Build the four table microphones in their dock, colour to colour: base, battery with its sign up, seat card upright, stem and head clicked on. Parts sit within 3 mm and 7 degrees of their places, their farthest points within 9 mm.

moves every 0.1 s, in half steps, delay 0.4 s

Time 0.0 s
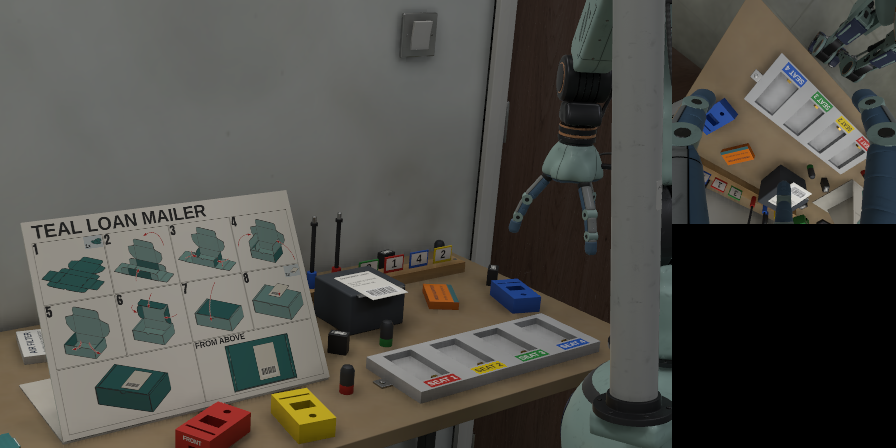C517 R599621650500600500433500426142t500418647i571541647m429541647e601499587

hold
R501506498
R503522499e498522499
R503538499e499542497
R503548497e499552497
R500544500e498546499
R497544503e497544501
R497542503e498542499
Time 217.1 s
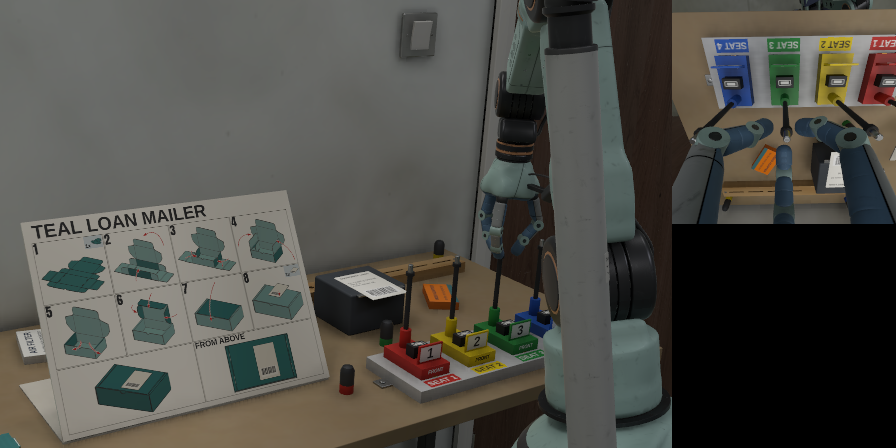C517 R573624648499600500400499493027t500479646i519511646m482511647e572515574

R418512494506548502500
R411524494507554504500
R412536492506556506500
R415544489506558506500
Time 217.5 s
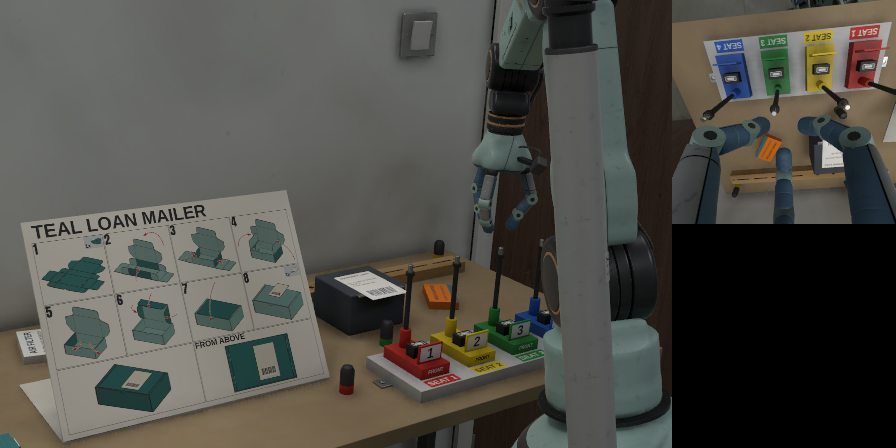C517 R565617648499600502400499507034t500475646i522513646m478512647e571515570

R425556486506558508500
R436568483506556508500
R447576482505556510500
R457584484505556510500
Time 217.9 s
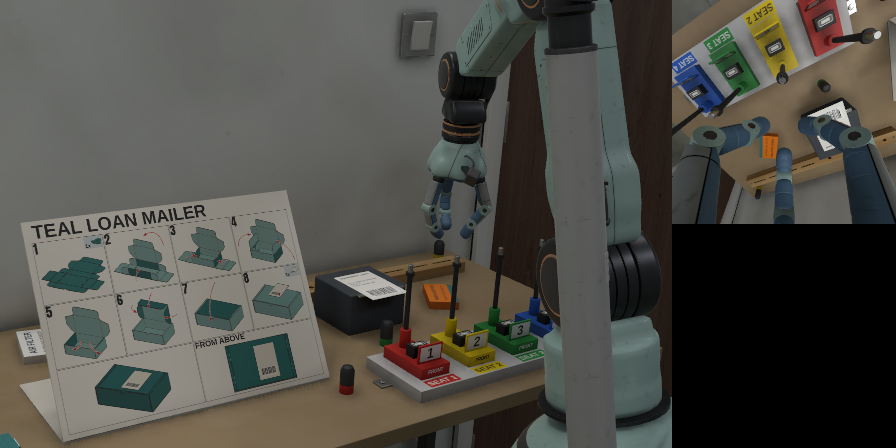C517 R546623646498600507411495546034t500475646i522513646m478513647e569516572

R469584486506546508500
R477580488504534508500
R488560492503518505500
R497538497
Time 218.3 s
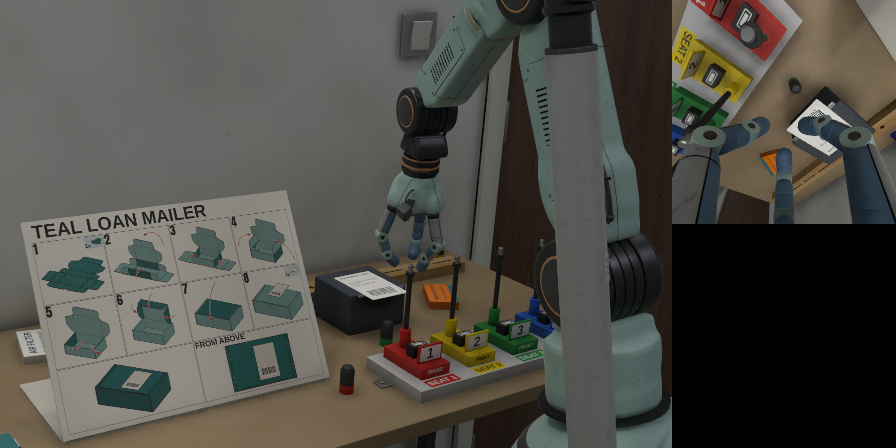C517 R533638643496599512439488578034t500475646i522513646m478513647e563519578

R500518500
R500506500
hold
hold
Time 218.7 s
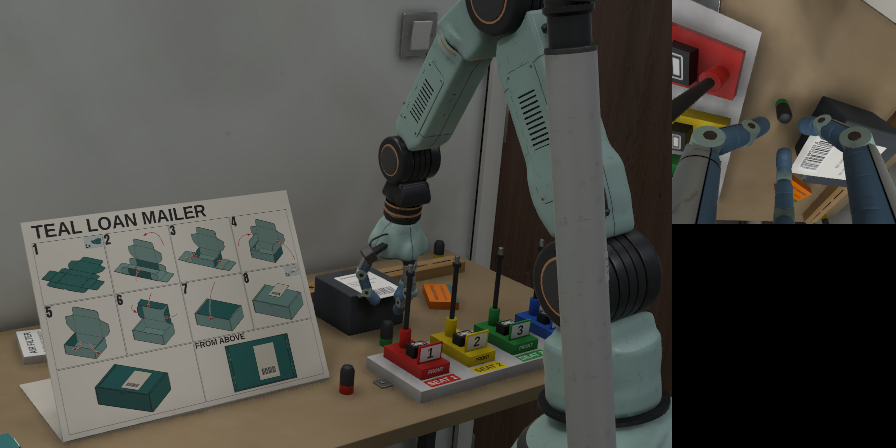C517 R529653641496599515457484589034t500475646i522513646m478513647e557523585

R501510503
R501520503
R499530504
R499534504
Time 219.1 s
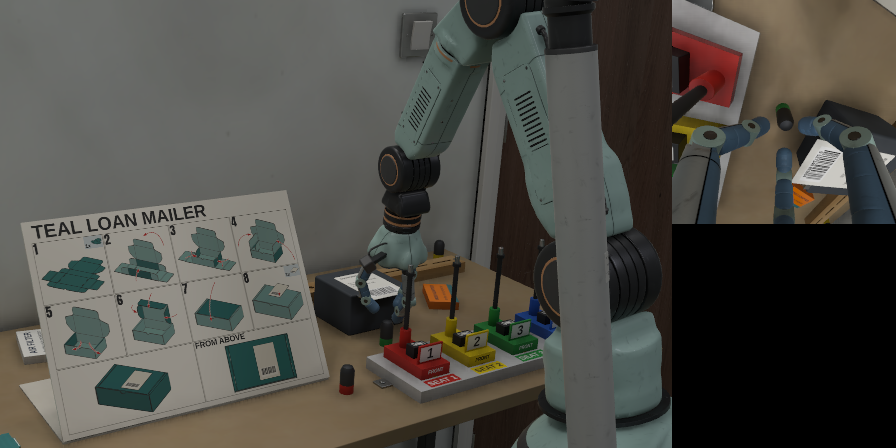C517 R529654641495599515457484589034t500475646i522513646m478513647e557523586

R499534502
R499528502i499499500m501499500
R499520502t500505498i494496497m507496497
R499512502t500501500i500499500m501499500
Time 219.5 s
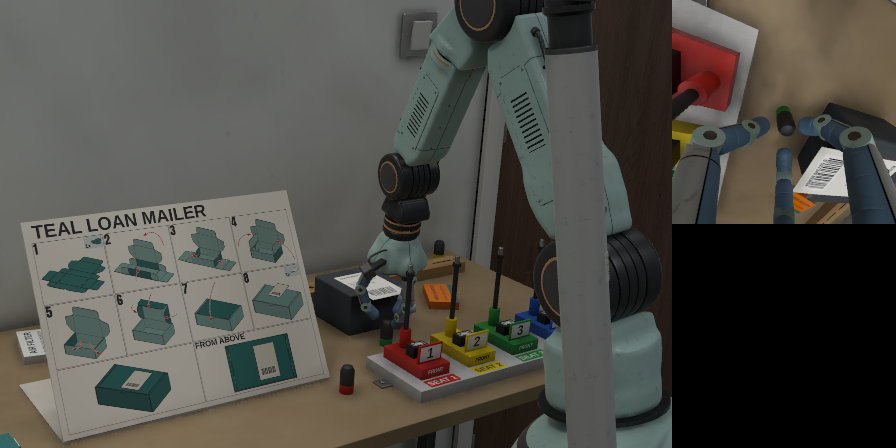C517 R529658642495599515457484589034t500475646i522513646m478513647e555525589

Rt500506498i493496497m507496497
Rt500499501i502501501m497502501
Rt500503501i498499501m502499501
Ri503502502m497502502
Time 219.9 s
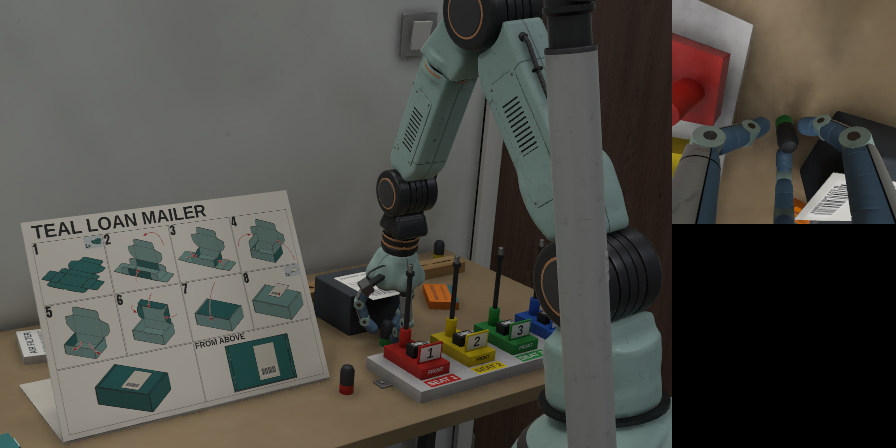C517 R529665642495599515457484589028t500477646i519511645m482511645e552529593

Rt500504501
Rt500505500
Rt500502499i497498499m503498499
Rt500509496i486492494m514492494
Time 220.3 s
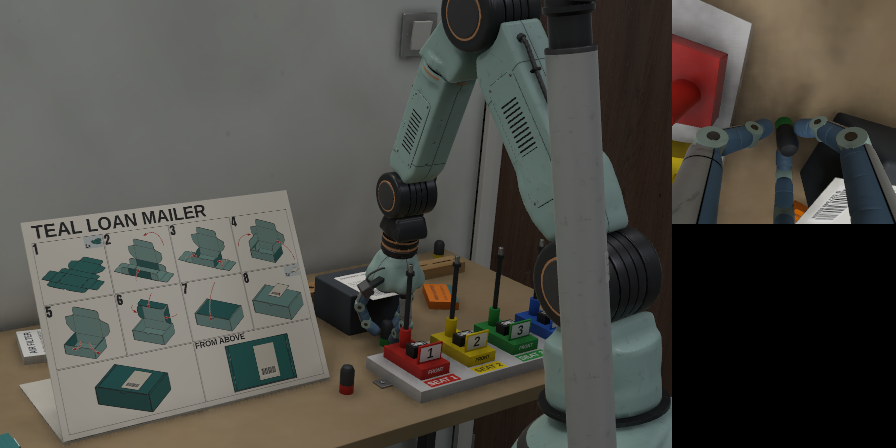C517 R529665642495599515457484589026t500479646i518510646m482510646e552529593

Rt500502500i496498500m504497500
Rt500501500i499500500m501499500
Rt500509495i488494493m513493493
Rt500518490i477487485m524487484
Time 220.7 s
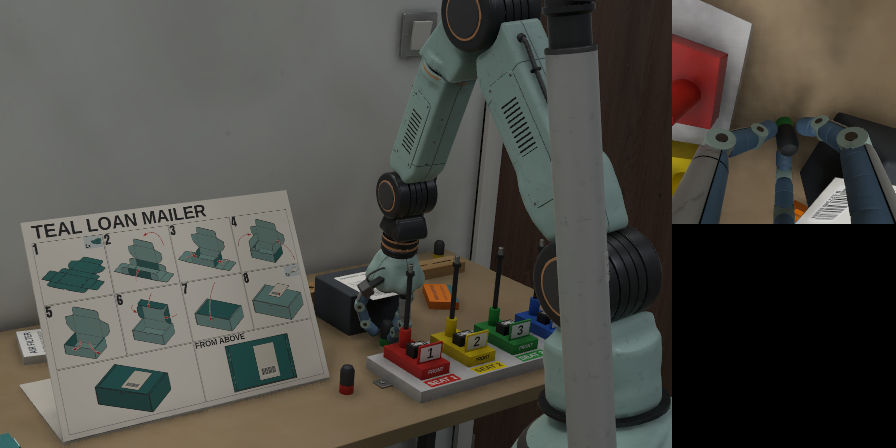C517 R529665642495599515457484589022t500484646i518510646m482510646e552529593

R501500498t500521487i473485481m528485480
R501488498
R501474496
R502452494
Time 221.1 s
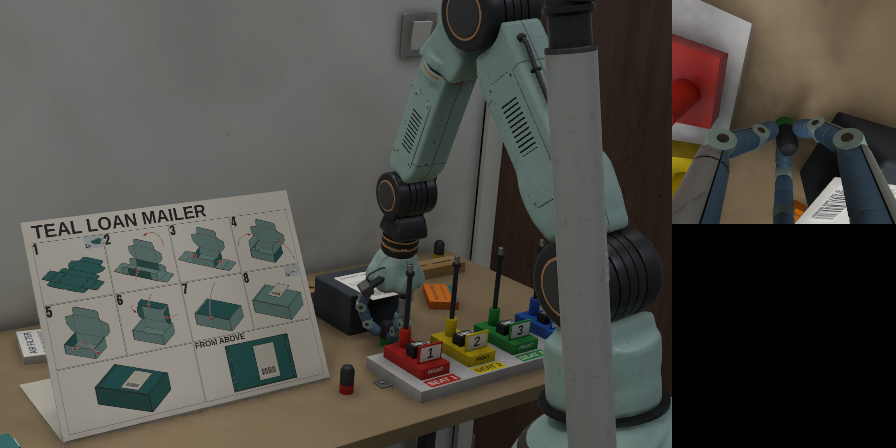C517 R529665642495599515457484589017t500486645i515509645m485508646e552529593

R502434494t500519489
R501428496
R504428501
R516432508498500499500
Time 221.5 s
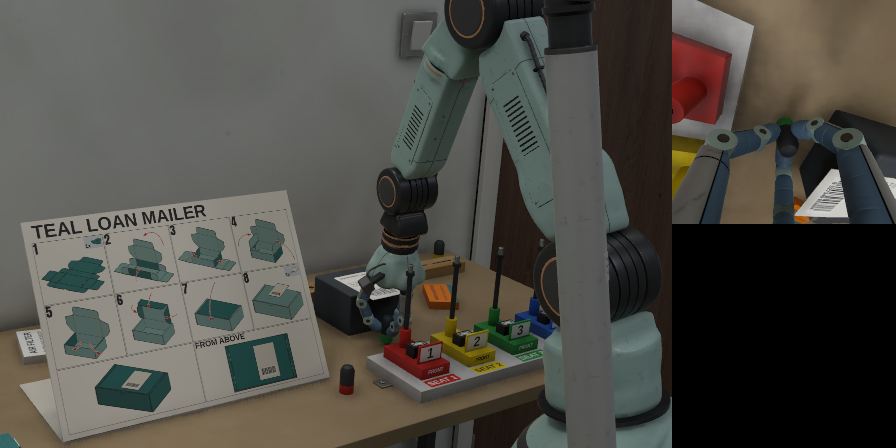C517 R529662642495599515457484589015t500487645i515508645m485508645e553527591

R530434512
R547430518496500499500
R560426522
R569428521496502499500
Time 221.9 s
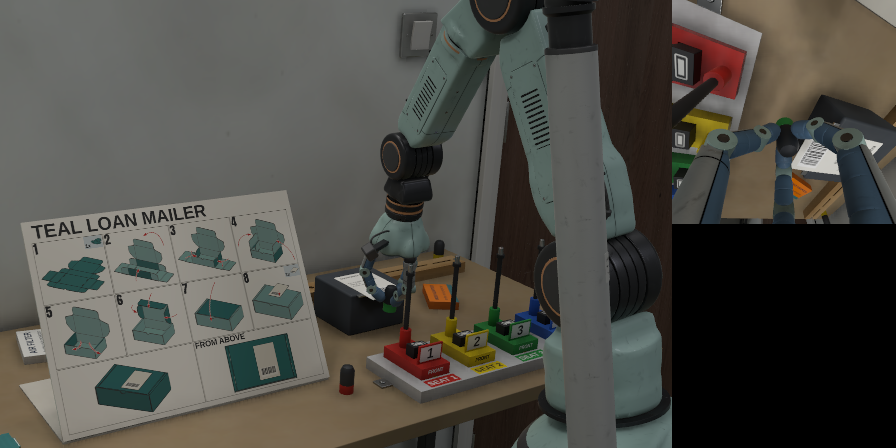C517 R530645641495599515457484589015t500487645i515508645m485508645e562519579

R573432516496502499500
R580436514496500499500
R584444509496500499500
R586450507497500497500
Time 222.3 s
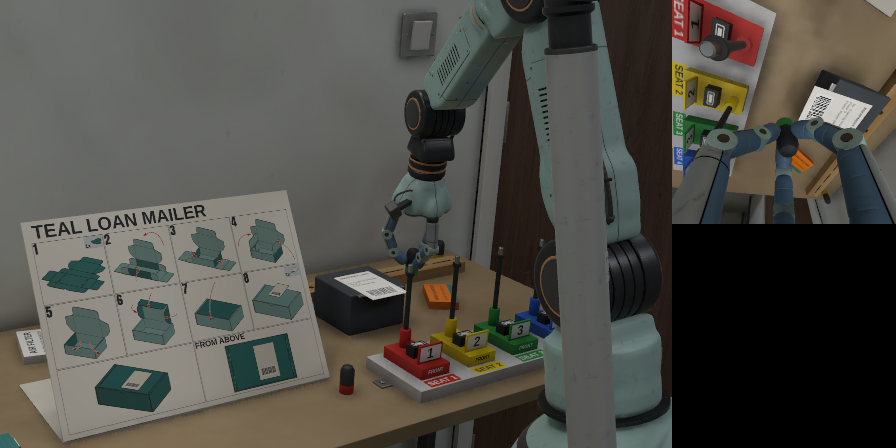C517 R541630645495599513457486589015t500487645i515508645m485508645e569515571

R583458504497500497500
R568476504
R554492503
R535512501498500499500
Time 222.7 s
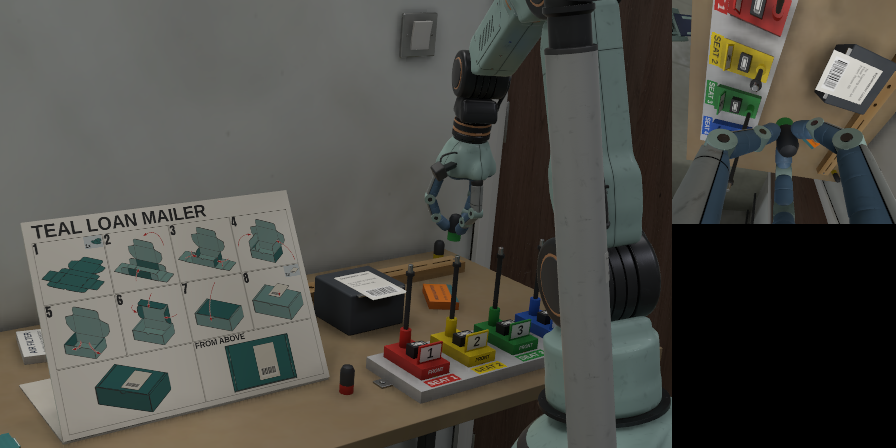C517 R558616647495599511457488590015t500487645i515508645m485508645e572514564

R521528501
R508534501499500497500
R502532501
R500520500m528487481
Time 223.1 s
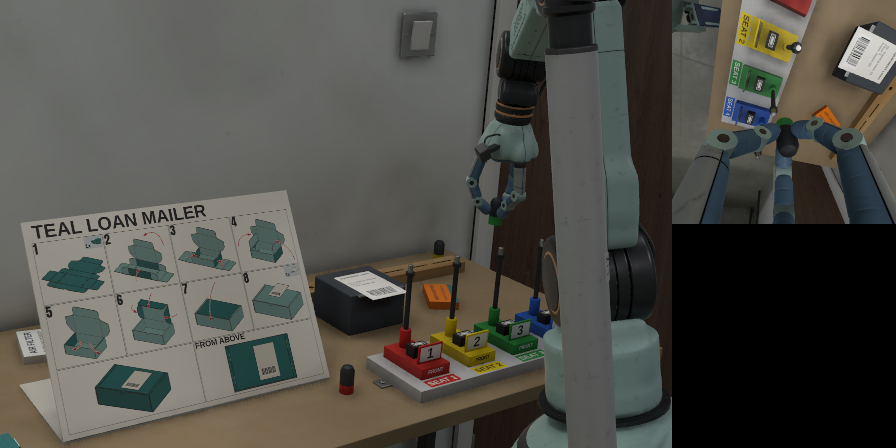C517 R572612648495599510457489590015t500487645i515508645m485508645e573514564

hold
hold
hold
R499502497502500501500
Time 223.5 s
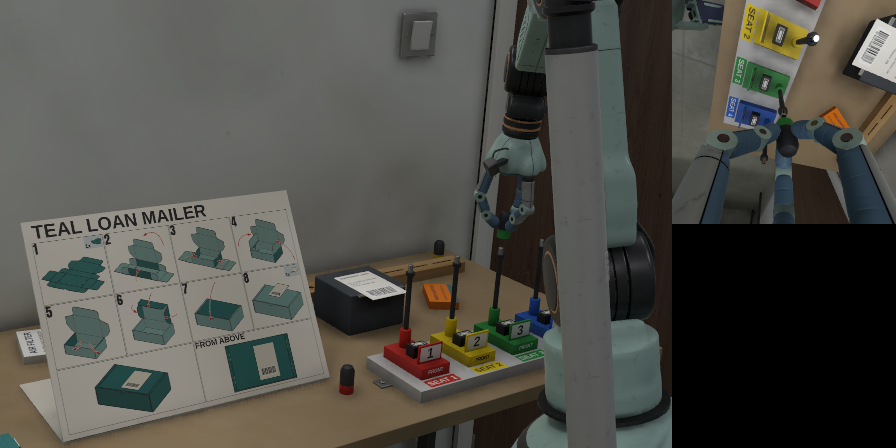C517 R574619648496600509457491590015t500487645i515508645m485508645e573514567

R497506495504500499500
R497508495504500499500
R499508497
R498510499
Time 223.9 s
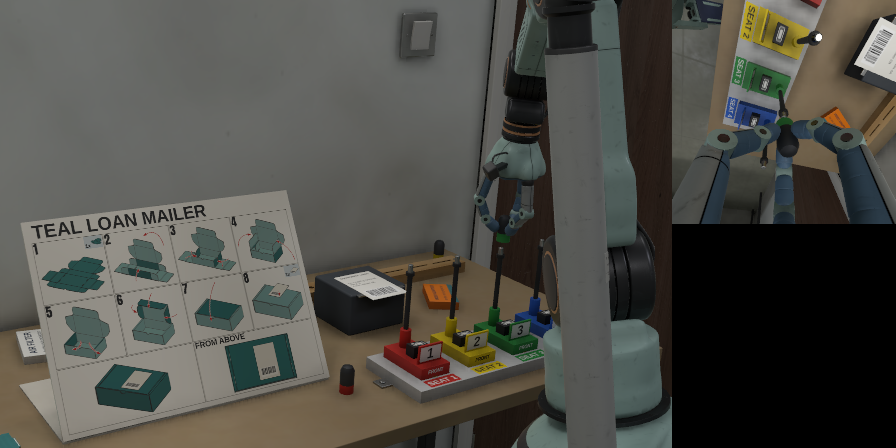C517 R574619648496600509457490590015t500487645i515508645m486509645e573514567

R500510500
R500510500
R500508500
hold
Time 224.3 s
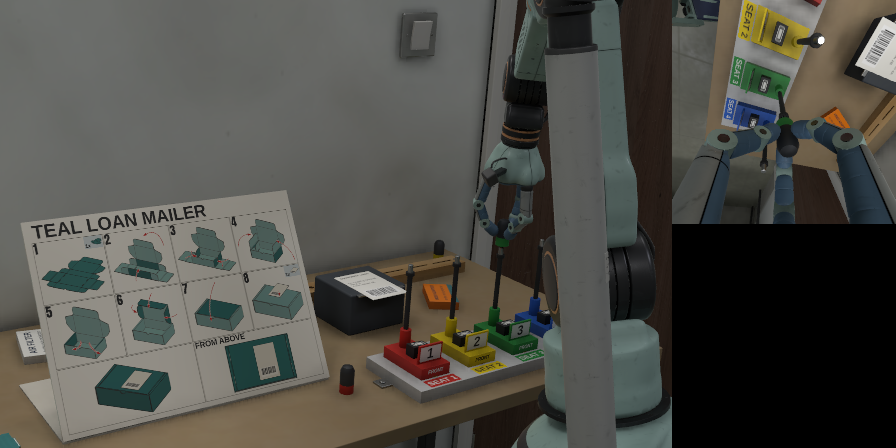C517 R573621647496599511457488590015t500487645i515508645m486509645e573514566

hold
R500510500
R500514500
R500518500
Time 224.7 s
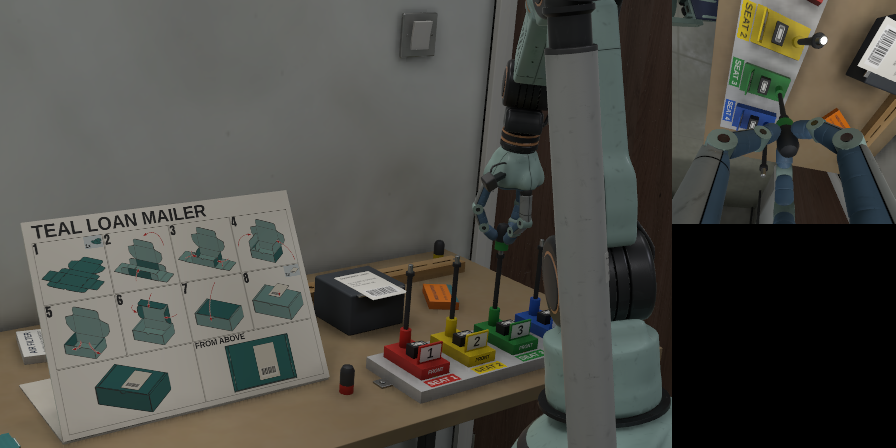C517 R574622647496599511457488590015t500488644i515508645m486509645e573514567

R500518500500500500500
R500522500
R500526500m526485482
R500528500
R501524498
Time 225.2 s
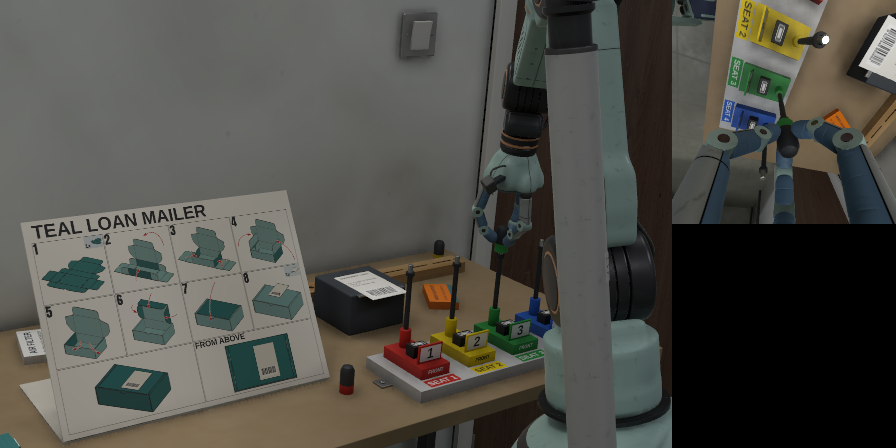C517 R574624647496599512457488589015t500488644i515508645m486509645e573514568

R500524500
R500524500
hold
hold
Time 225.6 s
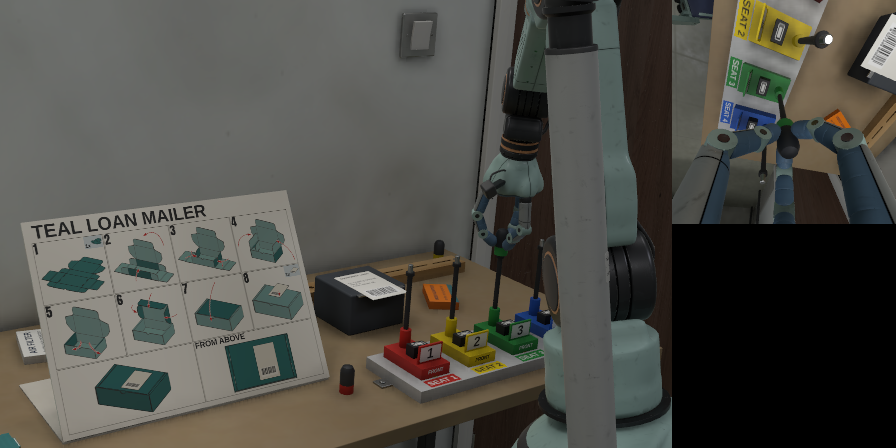C517 R574625647496599512457487589015t500488644i515508644m486509645e573514568

R500516500
R500508500t500514492i480488488m520488488
R500504500t500505498i493496497m507496497
R500500500t500499500i500501500m500501500
R500498500t500497500i502502500m498502500
R500496500t500497500i503502500m497502500
R500486500
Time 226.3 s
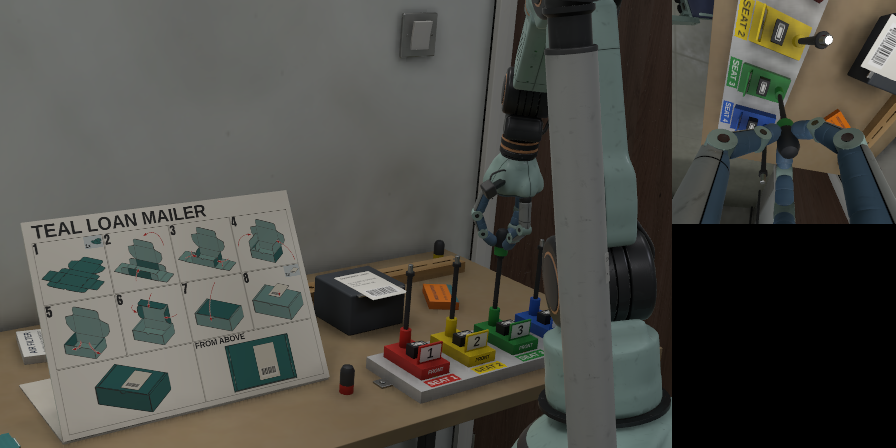C517 R574625647496599512457488589015t500488644i515508644m485509645e573514568

R500472500
R500454500t500495501i500500501
R497444503t500492501i502501501m497501501
R489452507t500493501
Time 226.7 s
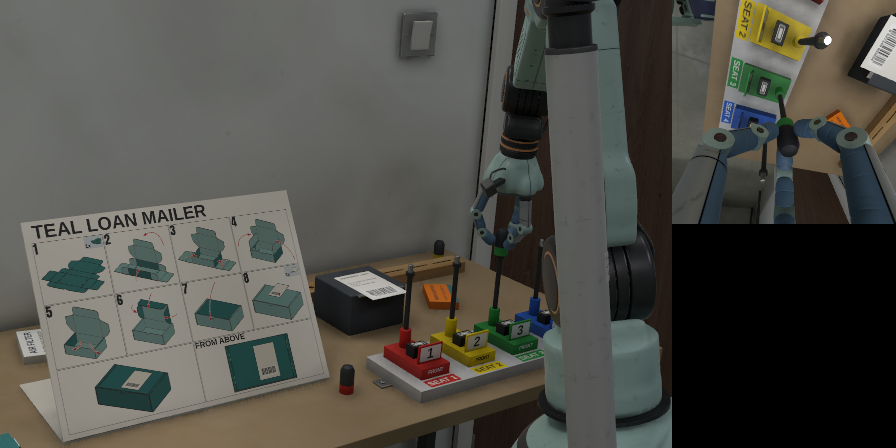C517 R573624647496599511457488590022t500484645i518511645m483511645e573514567

R477468511t500495501i502501501m497501501
R455486521i502501501
R437500532502498501500
R422510539502496501500
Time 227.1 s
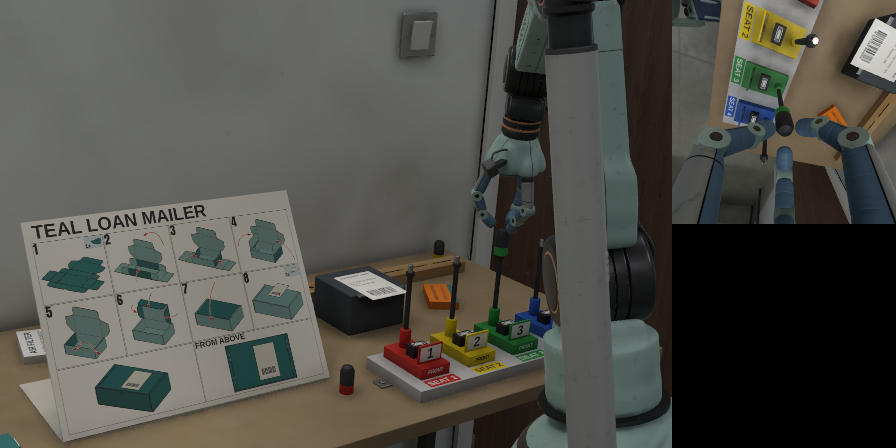C517 R573614647496599512457488590029t500478646i520511646m480512646e573513563

R412518545502494501500
R407524545504494501500
R408526543504494501500
R408528543504494501500
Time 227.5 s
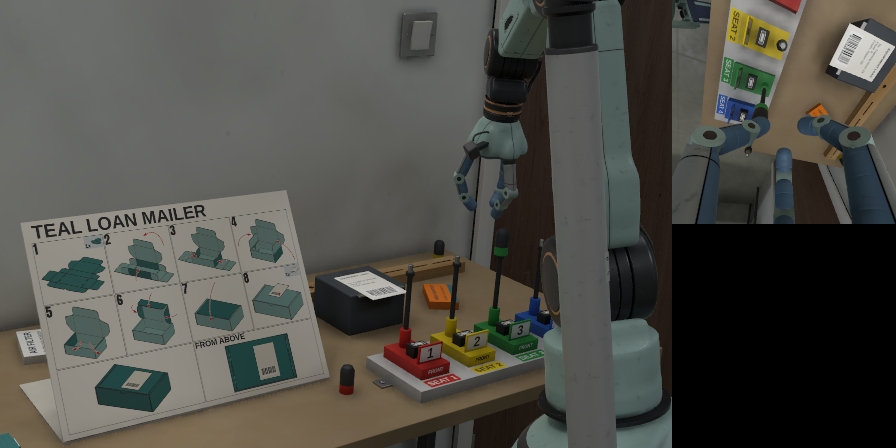C517 R562611653497599512456488589034t500475646i522512647m479512646e572514568

R409530546504494501500
R409532546504494501500
R408534543504494501500
R408534543504494501500
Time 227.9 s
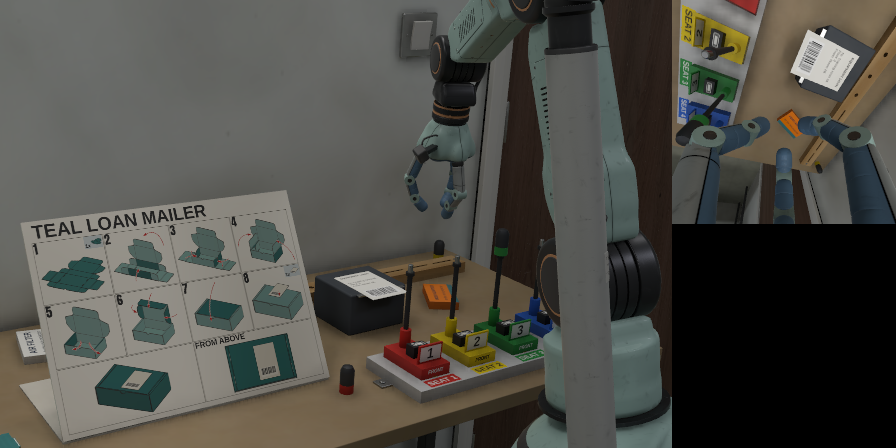C517 R542616662496599513452487587034t500475646i522512647m479512646e566519581

R410534544504494501500
R412536545504494501500
R412536545504494501500
R412538545504494501500
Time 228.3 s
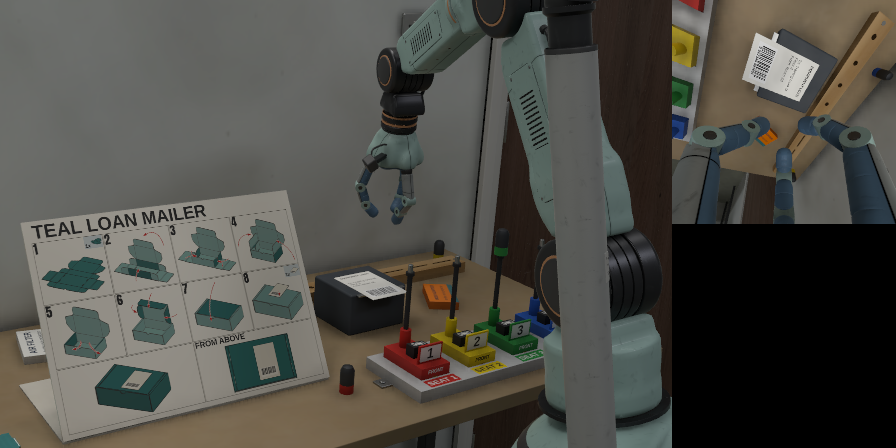C517 R522623672496599515449485584034t500475646i522512647m479512646e557526593

R412540543504494501500
R412542543506494502500
R414544543504494501500
R419546543504494501500
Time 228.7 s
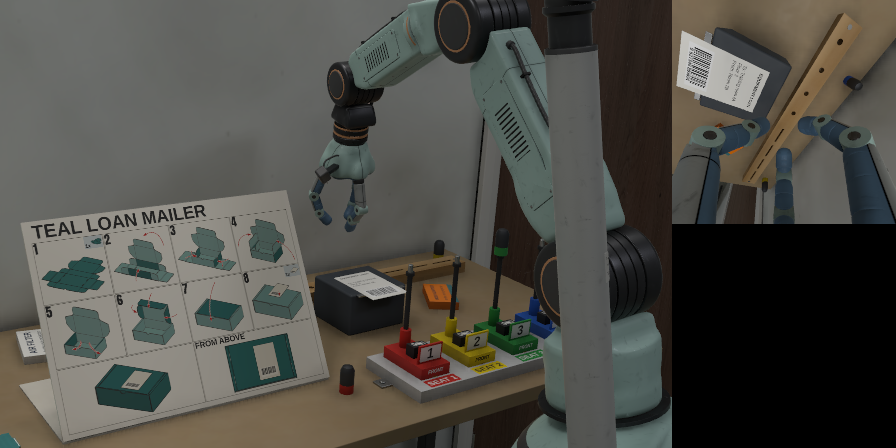C517 R502631682496599517445484582034t500475646i522512647m479512646e546539604

R424552540504494501500
R437554532
R455552523
R479542514
